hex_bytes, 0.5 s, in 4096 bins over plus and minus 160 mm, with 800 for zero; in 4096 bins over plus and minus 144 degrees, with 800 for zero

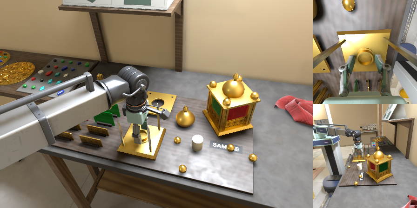R -88 602 515, 0 100 0, -30 0 -95, 56. Camera 659, -4 67 74, 100 6 0

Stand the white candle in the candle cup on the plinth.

86F7F92BA800800800633
